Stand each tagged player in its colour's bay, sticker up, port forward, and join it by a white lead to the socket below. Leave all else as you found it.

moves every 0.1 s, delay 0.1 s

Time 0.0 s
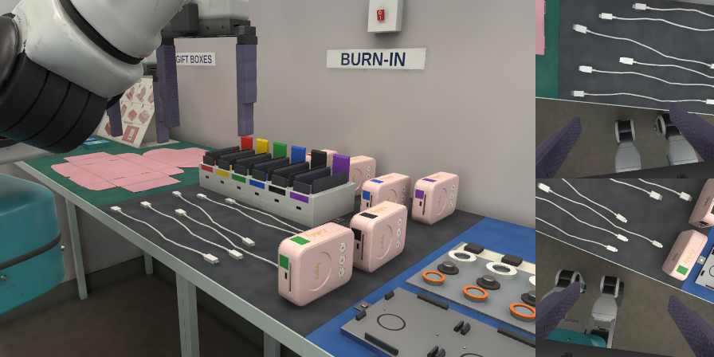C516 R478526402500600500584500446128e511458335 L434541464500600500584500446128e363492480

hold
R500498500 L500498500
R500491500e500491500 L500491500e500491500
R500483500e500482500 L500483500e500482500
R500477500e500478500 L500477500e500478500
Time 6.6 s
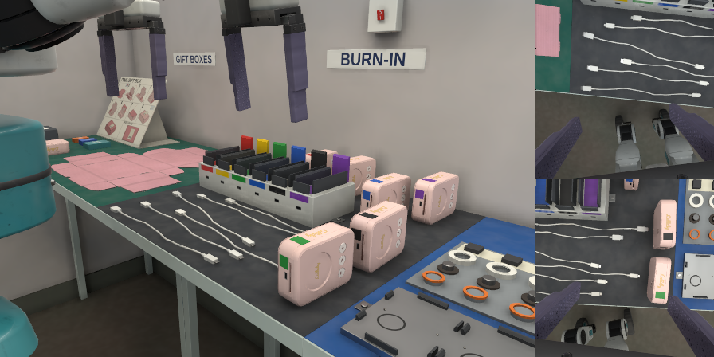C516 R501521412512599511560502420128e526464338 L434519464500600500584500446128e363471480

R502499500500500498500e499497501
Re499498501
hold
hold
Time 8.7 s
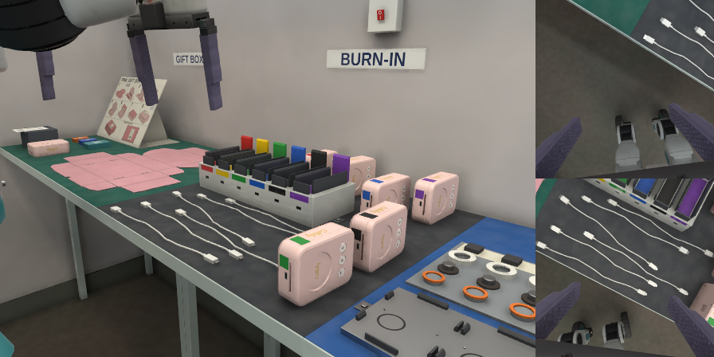C516 R463521436508598516589501454128e516462380 L380519454500600500599500487128e308471439

R498501504 B551502546
B557502552
B559503554
B557503553
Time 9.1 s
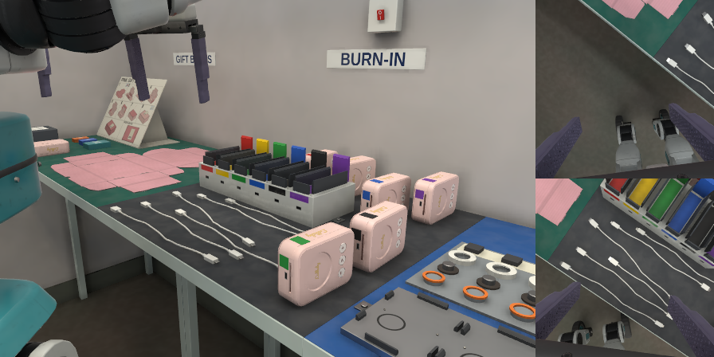C516 R453521463506598516593500464128e511462418 L368519471500600500600500498128e298471449

B551503547
B541502538
R501499498 B528501527
B514500514
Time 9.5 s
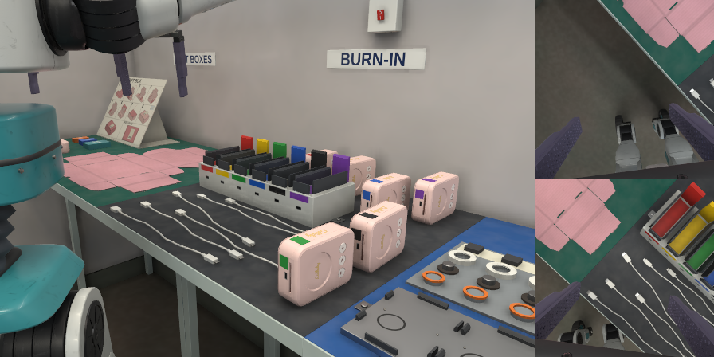C516 R434521498504599516598500480128e501462458 L349520492500600500599500514128e285471457

R502499497 B503500501
B500500489
L501499499 B501500479
B503500470
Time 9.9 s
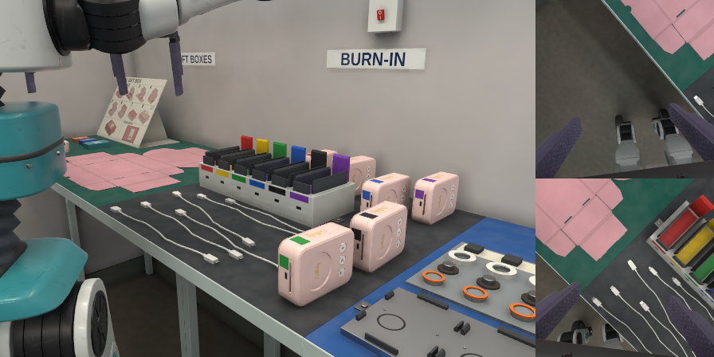C516 R432521502503599517598500481128e500462462 L347519495500600500599500516128e284471460

L501500501 B504500461
R501500500 L501500500 B505500453
L501500500 B505500445
R501500500 B506499438
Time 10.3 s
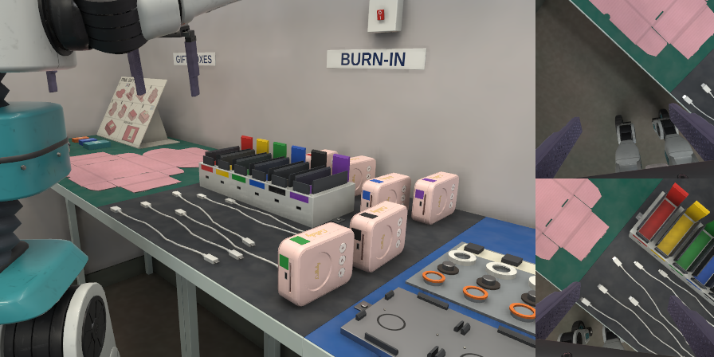C516 R445521497505598517595500470128e507462450 L360519500500600500600500504128e292471472

L501500500 B507499432
B507500427
B507500424
R500500499 B507499422
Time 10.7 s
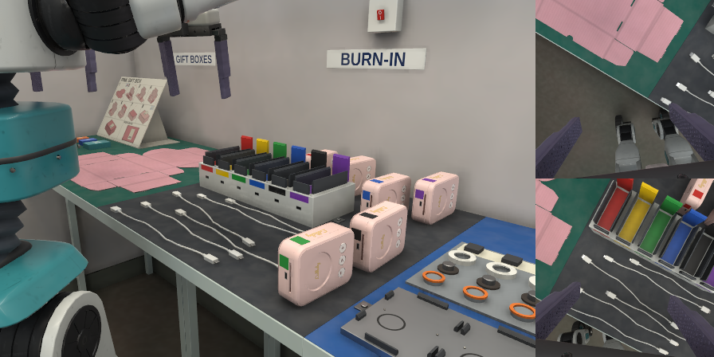C516 R465521486508599515587500451128e516462427 L382519506500600500599500484128e311471493

B507499420
B507499420
B507500422
B507500425
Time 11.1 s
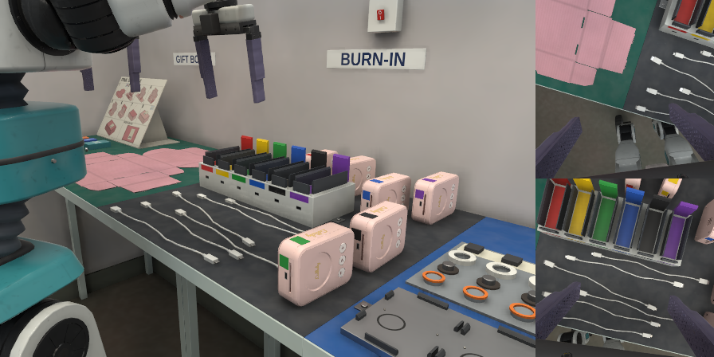C516 R486521467512599513573500431128e521463397 L410519507500600500592500460128e338471511

B506500429
B506499434
B506499440
B505500447
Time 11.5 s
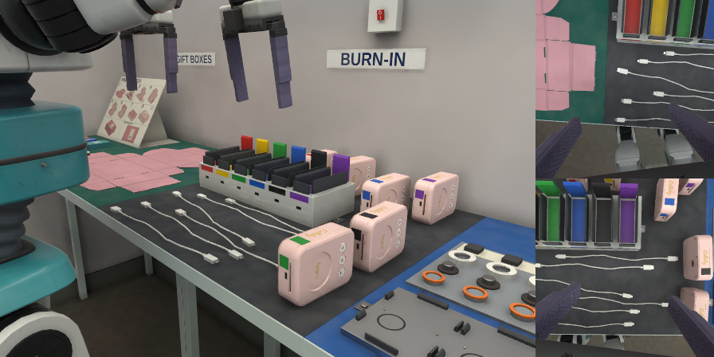C516 R499521446514599510556500417128e519463371 L434519502500600500581500441128e364471522

R500500501 B504500456
R499499501 B503500465
L499500501 B502500473
B501500483
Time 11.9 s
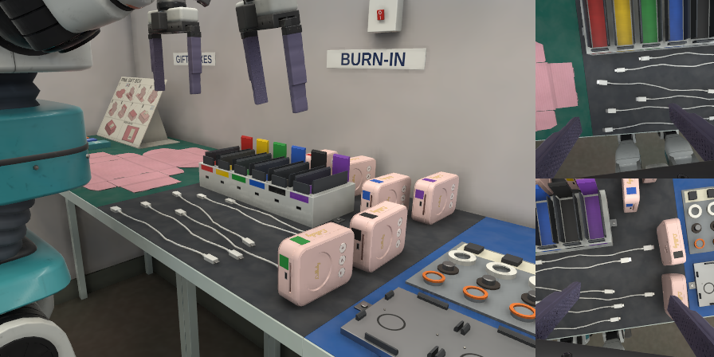C516 R506521432515599508544500410128e514463355 L449519496500600500572500431128e383471525

R499500501 B501500493
hold
hold
hold
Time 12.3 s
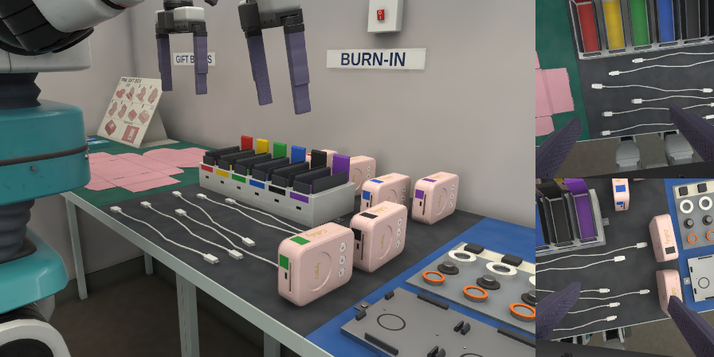C516 R507521429516598507541500409128e513462351 L452519494500600500570500428128e387471526

hold
R511507508501499499460 L491508510e485496505
R523515516502497497460 L482516521e474498509
R531520522502496496460 L476521529
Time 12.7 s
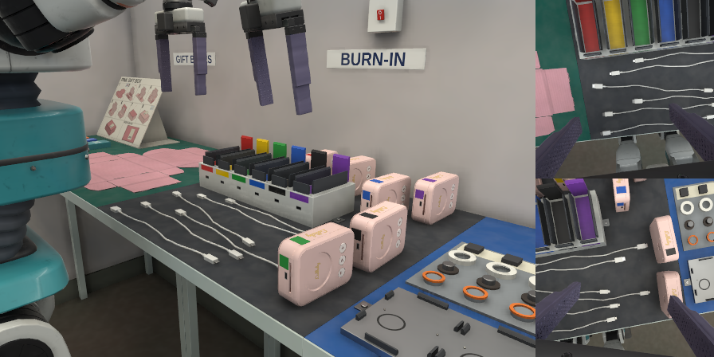C516 R507521429516598508541500409128e513463352 L452520495500600500570500428128e384470527

R535522525503495495460 L473524532
R538523526504495495460 L472526533
R538523527504496495471 L473525533
R538523527503496494500 L475522529
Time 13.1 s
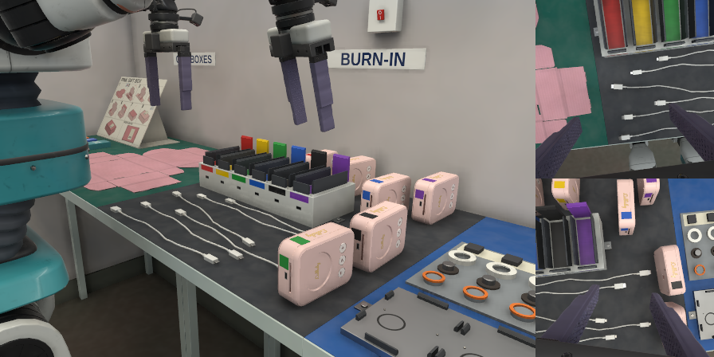C516 R523531440521597513548501412064e516467357 L439531509500600500570500428128e368476532

R538523527503495494500e503507516 L479518524
R538522526504495495500 L488510514
R538522526504495495500 L497503504
R538523527504495494500
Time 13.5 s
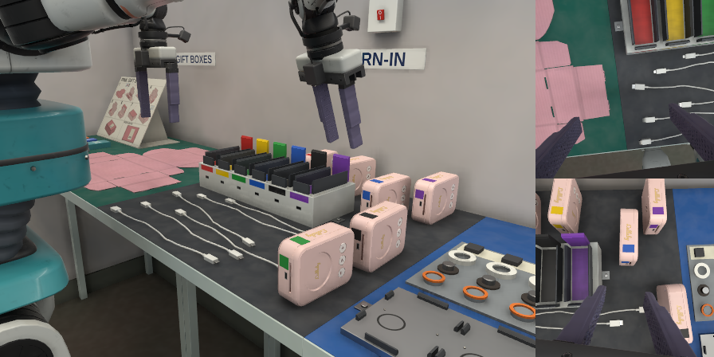C516 R540542452527595518554501416056e517471365 L431539520500600500570500428128e357480533

R538523527504496494500
R537522527504496495500
R537521526504495495500
R533519524504496495500
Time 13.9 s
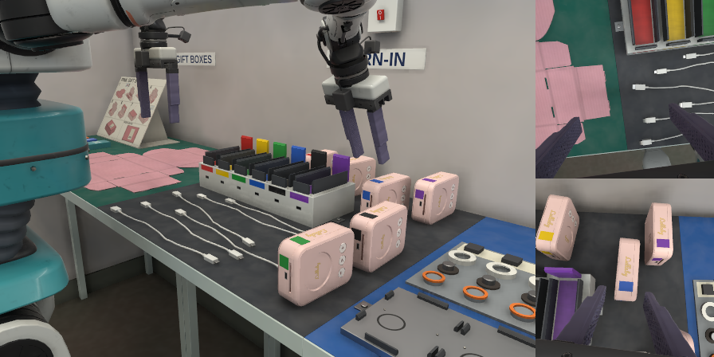C516 R556552463532591524559500419056e518478374 L431539520500600500570500428128e357480533

R527516520503497496500
R515508512502498497500
R505502504
hold
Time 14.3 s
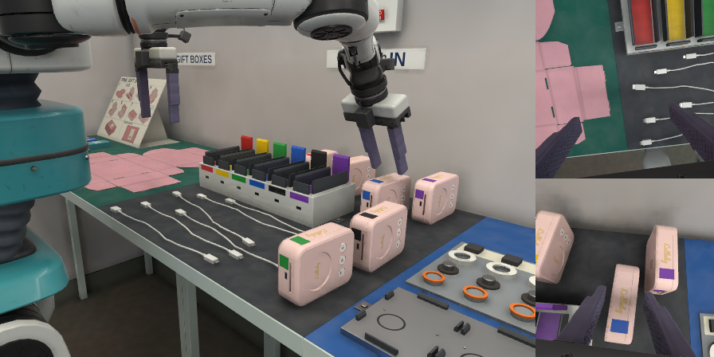C516 R567559471536589529563500423056e517483382 L431539520500600500570500428128e357480533

hold
R500507499
R499515499
R499519499
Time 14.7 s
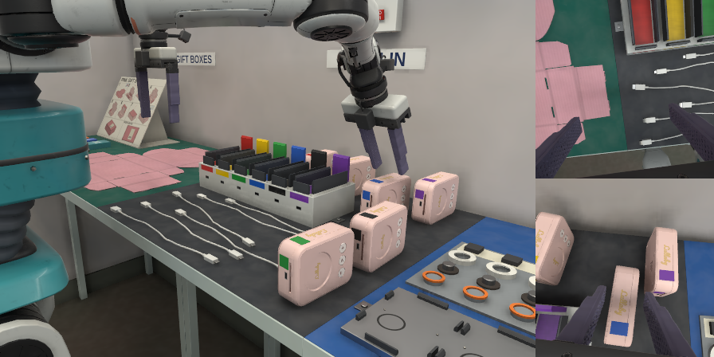C516 R568560471536588530563500423056e517484382 L431539520500600500570500428128e357480533

R499520500
R500519500e499506503
R500518500e499504505
R500510500e499502501
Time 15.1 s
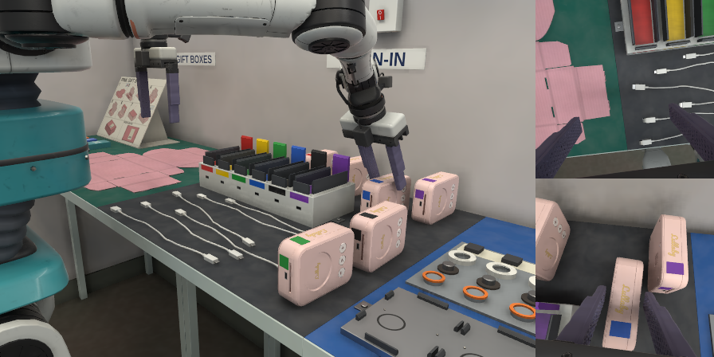C516 R567568470536588529563500423056e517487383 L431539520500600500570500428128e357480533

R500504500
R500500500 L499500500
R500500500500501500478
hold
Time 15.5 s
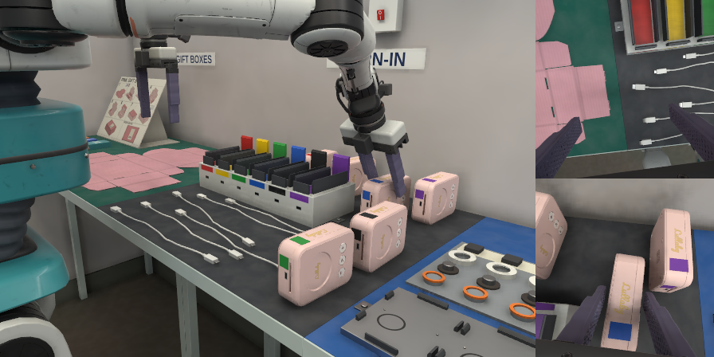C516 R567571470536588530563500423056e517488384 L431539520500600500570500428128e357480533

R500500500500500500500
hold
hold
hold
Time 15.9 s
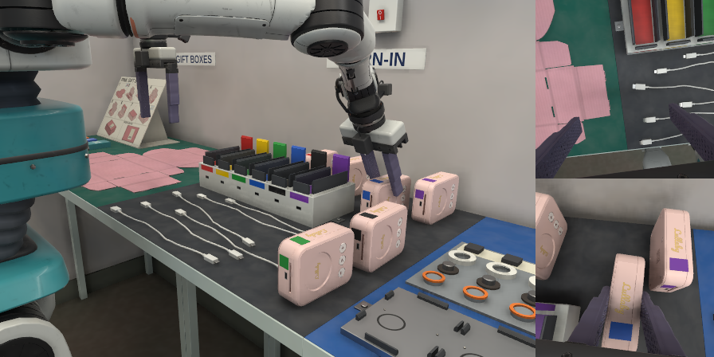C516 R567571470537588529563500422042e517488384 L431539520500600500570500428128e357480533

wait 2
R500485500500500500490
R500470500
R500456501
R499451500500499500500
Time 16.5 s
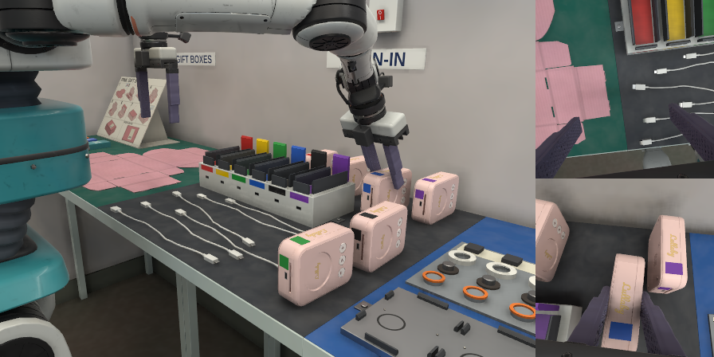C516 R567565470537588530563500422042e517485383 L431539520500600500570500428128e357480533

R496449502
R491452505500499500500
R479459511
R468468517500499500500
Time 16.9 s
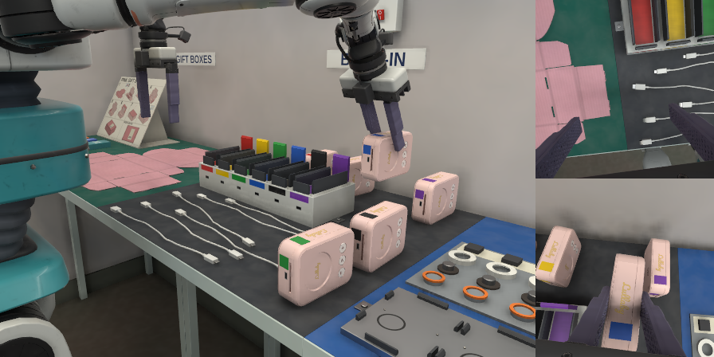C516 R565544471536588530564500423041e517476380 L431539520500600500570500428128e357480533

R461481521500499500500
R457491523
R455495524500499500500e493489519
R455495524500498500500
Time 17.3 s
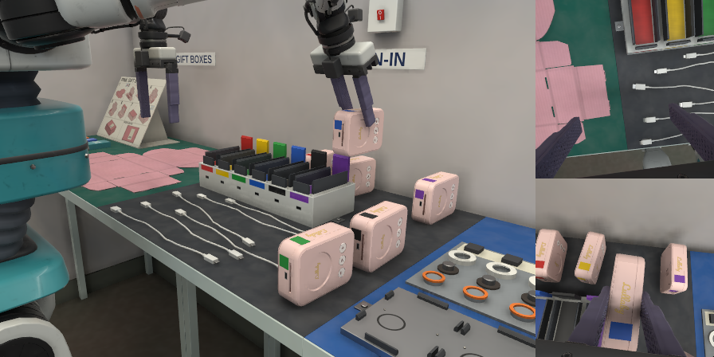C516 R549534480536588530565500424041e516471385 L431539520500600500570500428128e357480533

R455495524
R455495524500499501500
R456495524
R456497523500499500500
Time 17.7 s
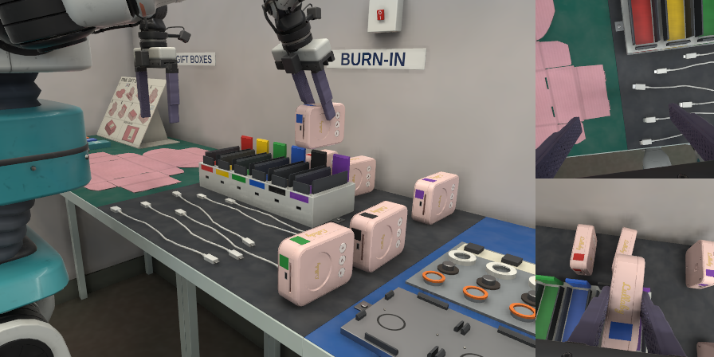C516 R530532491535588531566500425041e512467395 L431539520500600500570500428128e357480533

R458506522500498500500 L500500500
R463516519
R477525512
R490528505
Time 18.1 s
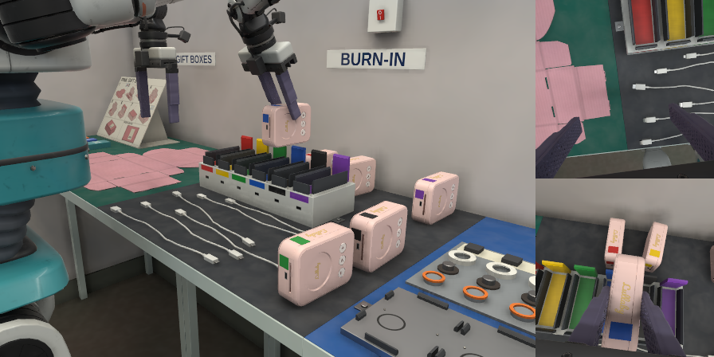C516 R513534499535588531567499426041e506467407 L431539520500600500570500428128e357480533

R498519501
R499506500500499500500
hold
hold
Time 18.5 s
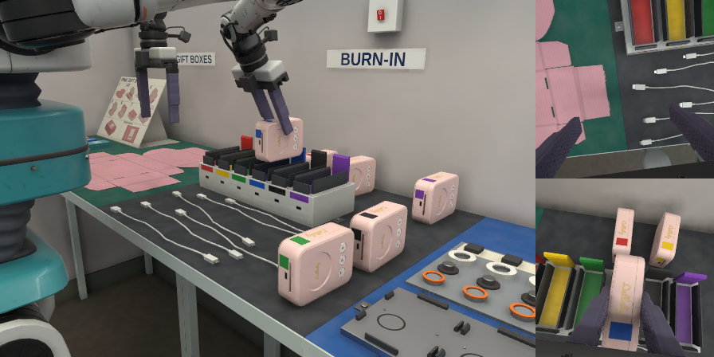C516 R509543502534588532568500427041e506470409 L431539520500600500570500428128e357480533

hold
hold
R501507500
R501514501501500500500
R500519501
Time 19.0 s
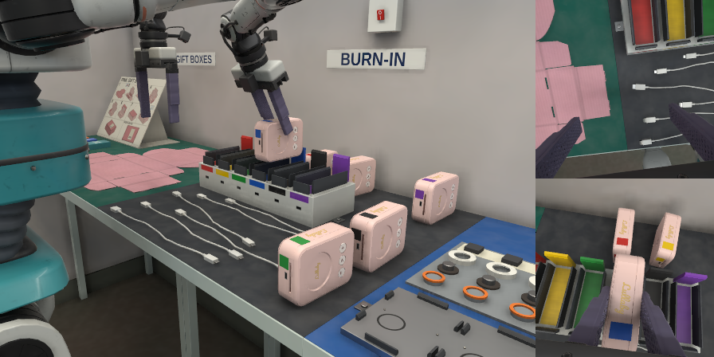C516 R509543502534588532568500427041e506471409 L431539520500600500570500428128e357480533

R500520500
R500517499
R500512500500500500515
hold
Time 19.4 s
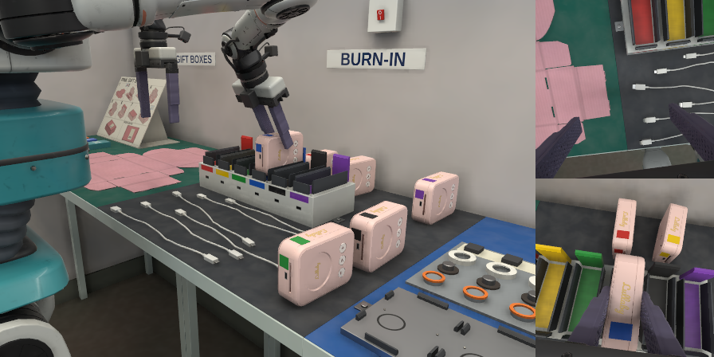C516 R509552502534588532568500427041e506475410 L431539520500600500570500428128e357480533

hold
hold
hold
hold
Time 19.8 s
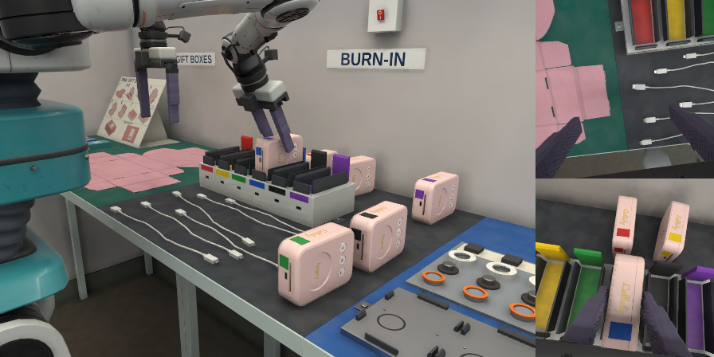C516 R509553502534588532568500427056e506476410 L431539520500600500570500428128e357480533

hold
hold
R500484500
R501468498
R504463491499500501500
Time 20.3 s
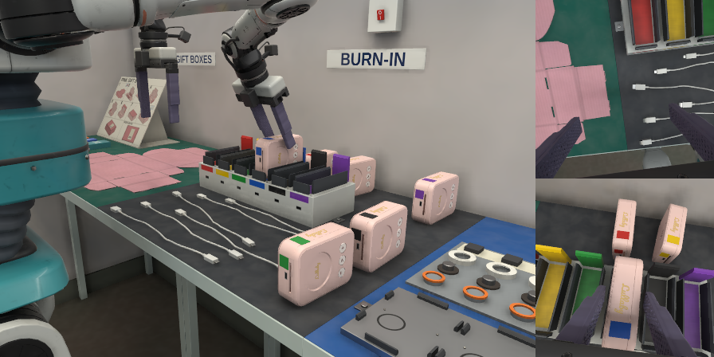C516 R509549502534588532568500427056e506475410 L431539520500600500570500428128e357480533

R509470481
R516486469498499502500
R523502458498499502500e518496458
R525509453
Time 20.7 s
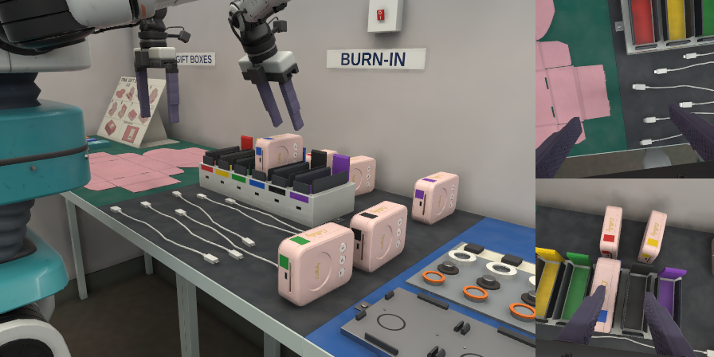C516 R514539491532590531569500427056e510468401 L431539520500600500570500428128e357480533

R524509453498499501500
R524509453498499502500
R525509453498500502500
R525509453498500502500
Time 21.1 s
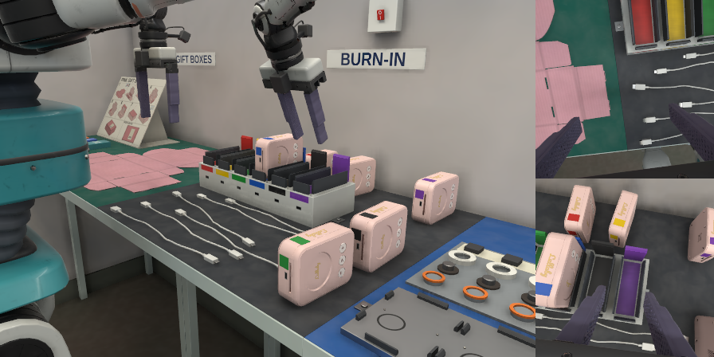C516 R525543471530591530569501428056e516470380 L431539520500600500570500428128e357480533

R524509453498499502500
R524510453498499501500
R525510453498500501500e495505456
R525509453498500502500
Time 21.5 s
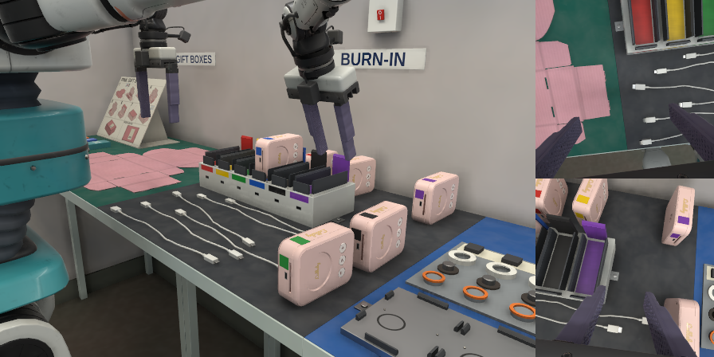C516 R536547450528592528570500429056e517474359 L431539520500600500570500428128e357480533

R525508453498500502500
R524509453498500501500
R523512456498499501500
R517519468498499501500
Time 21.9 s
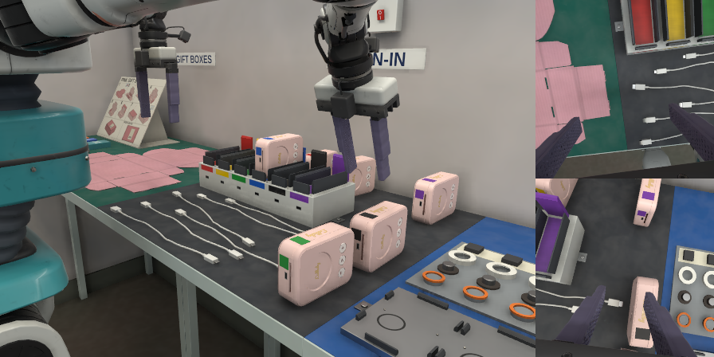C516 R545551432526593526570501429056e513478341 L431539520500600500570500428128e357481533

R510524481498500501500
R504516492
hold
R500500500
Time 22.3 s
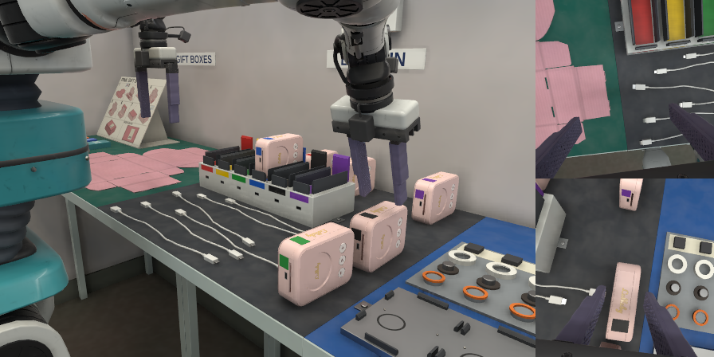C516 R550559422524594524571500430056e511481335 L431539520500600500570500428128e357481533

hold
hold
hold
R500507499
R500515498
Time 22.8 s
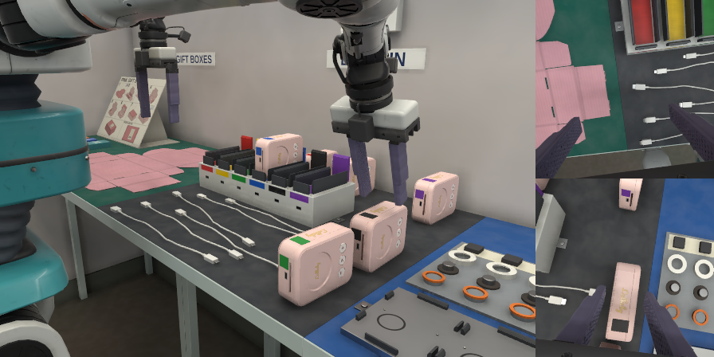C516 R550559422524594524571500430056e511481335 L431539520500600500570500428128e357481533

R500520499
R500520500
R500520500e502499505
R500517500e502499504
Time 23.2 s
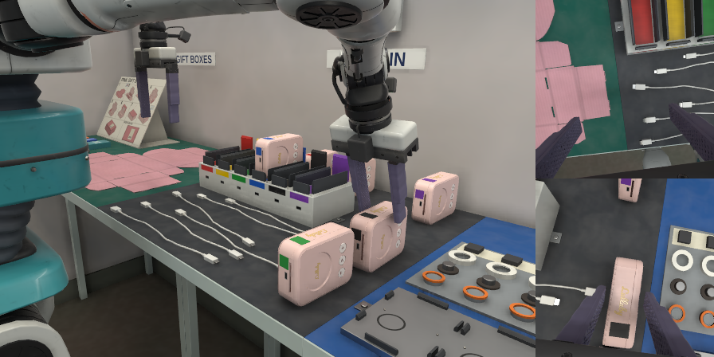C516 R550567421524594524571500430056e511483336 L431539520500600500570500428128e357481533

R500510500e501501502
Re500502500
hold
R500499500500500500478
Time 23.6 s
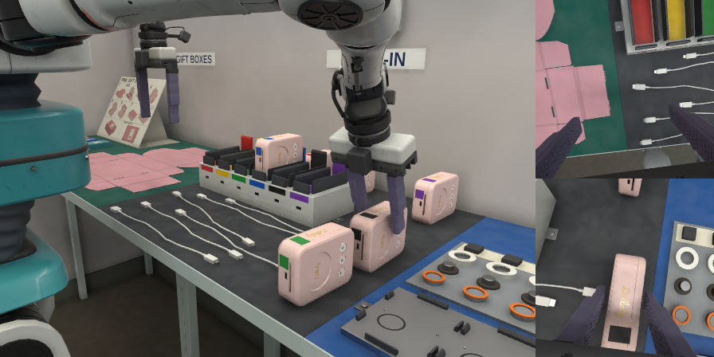C516 R550571421524594524571500430056e512483338 L431539520500600500570500428128e357480533

R500500500
hold
hold
hold
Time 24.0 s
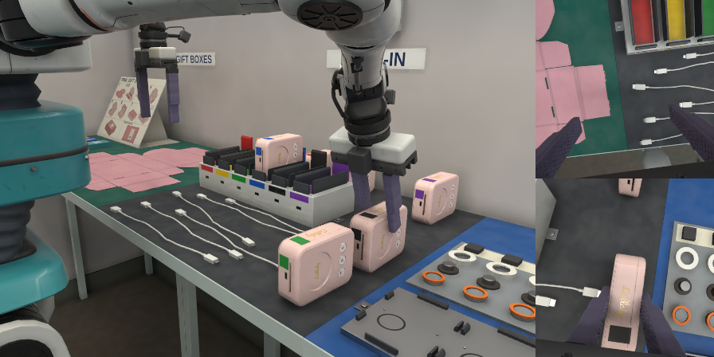C516 R550571421524594524571500430042e512483337 L431539520500600500570500428128e357480533

hold
hold
R500500500499500500490
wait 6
R500484499500501500500
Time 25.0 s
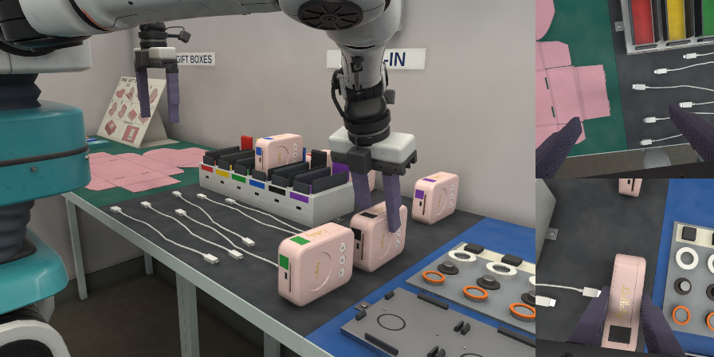C516 R550571421524594524571500430042e512483338 L431539520500600500570500428128e357480533

R499468501
R496457510
R491457520
R486467533
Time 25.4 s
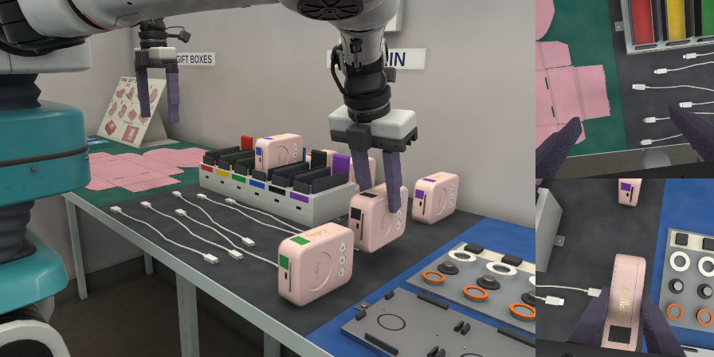C516 R549560422524594524570500429041e511481336 L431538519500600500570500428128e357480533

R482478543500501500500
R480482548e511484543
R479482548e508484543
R479483547e505486543
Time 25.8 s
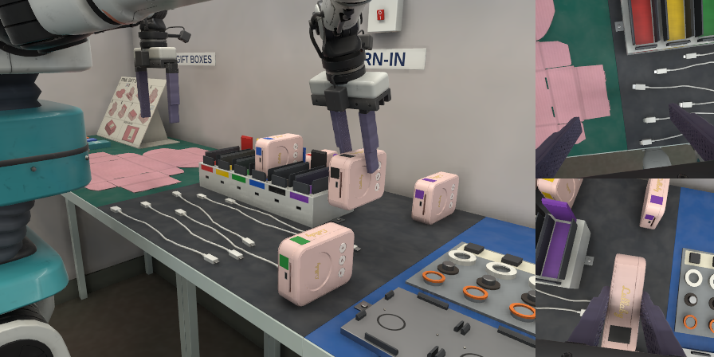C516 R542548440524594523570500428041e516475350 L431538520500600500570500428128e357480533

R479483547e502487544
R479483547501500500500
R479483547501501500500
R480483547
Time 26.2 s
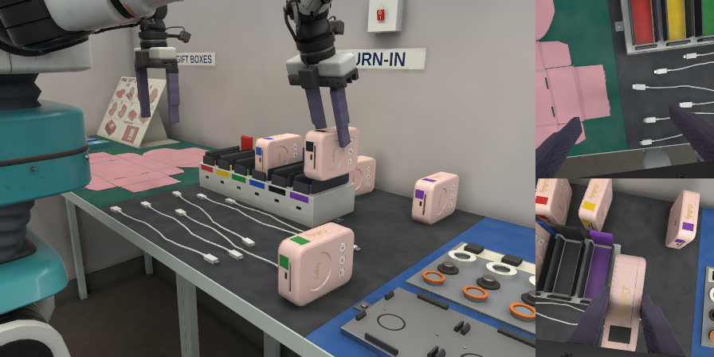C516 R533541461524594523570500428041e517469370 L431539520500600500570500428128e357480533

R479484547
R479491547
R481501543
R488516529501501500500
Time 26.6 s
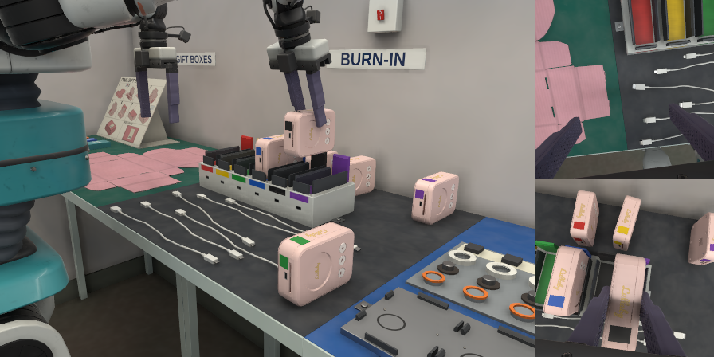C516 R525535479525594523569500428041e513466391 L431539520500600500570500428128e357480533

R495526513
R499520503
hold
hold
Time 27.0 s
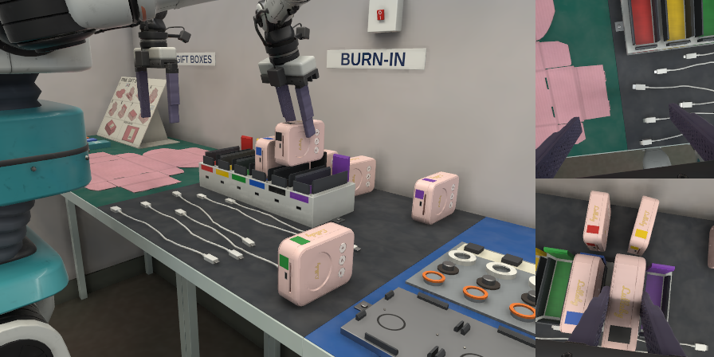C516 R521543489525594523568500427041e511470399 L431539520500600500570500428128e357480533

hold
R500507500499500500500
R500515500
R500519500e500505503
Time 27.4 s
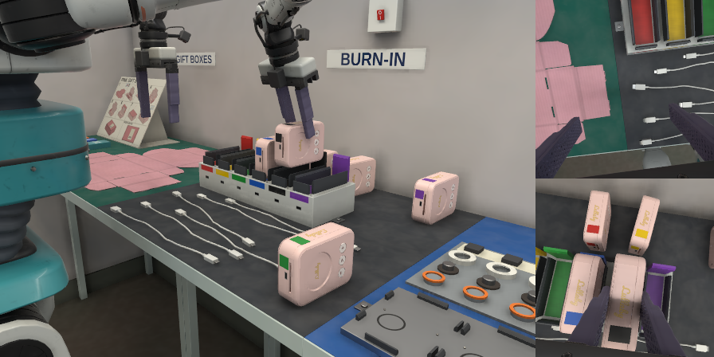C516 R521543489525594524568500427041e511471400 L431539520500600500570500428128e357480533

R500519500
R499516500
R500512500500500500515
R500505500
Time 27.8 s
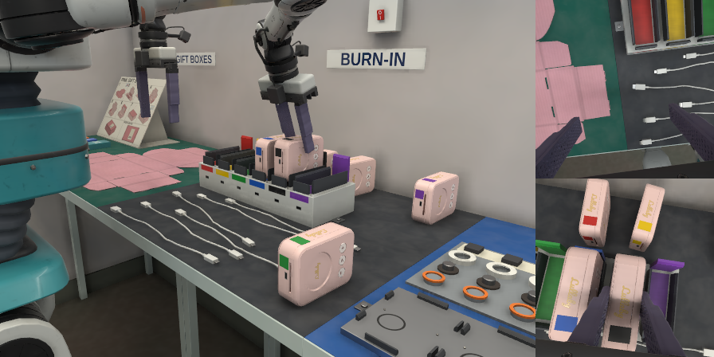C516 R520552490525594523568500427041e511474401 L431539520500600500570500428128e357480533

hold
hold
hold
hold
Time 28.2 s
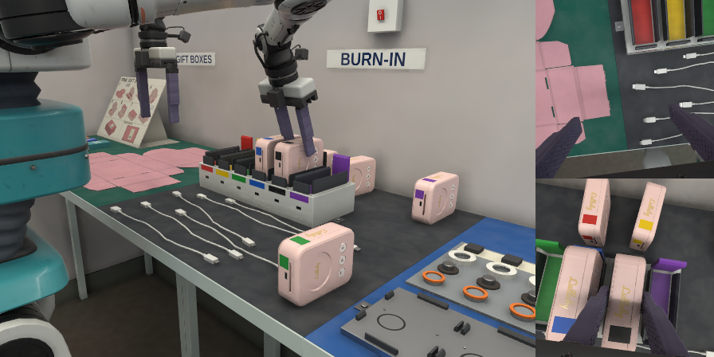C516 R520554490525594523568500427056e511474401 L431539520500600500570500428128e357480533

hold
hold
R500485500 L489500512
R500469499 L477500524
R499462492499500501500 L471500528
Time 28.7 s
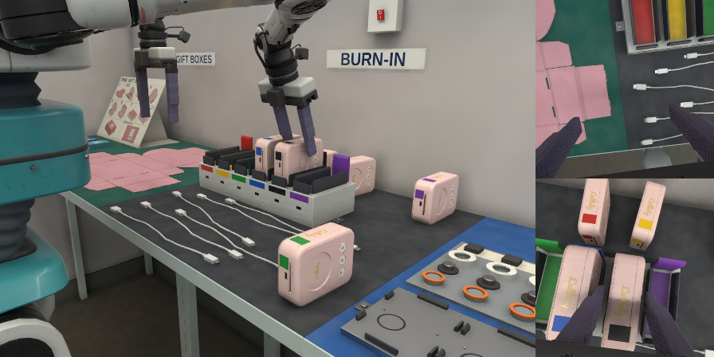C516 R521552489525594523568500427056e511473401 L429539521500600500570500428128e355480533

R498467482 L473500526
R499483467499501502500 L484500516
R499500455498501502500
R499508449498501502500
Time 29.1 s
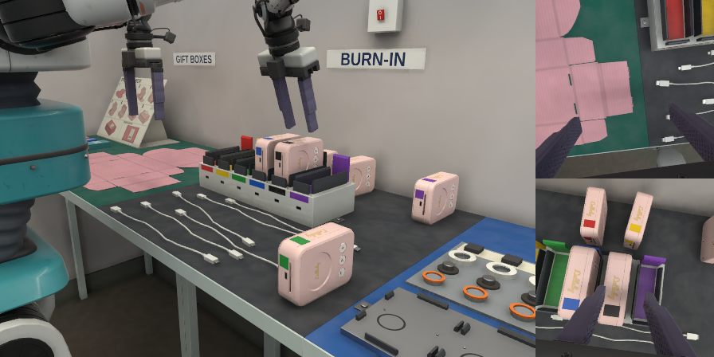C516 R520539482523595522568500427056e513467392 L419539532501600500570499428128e344481532

R498509448498500502500
R497509448498500502500e505501455
R497509448498501502500 Le501498500
R497508448497501502500 L500500500
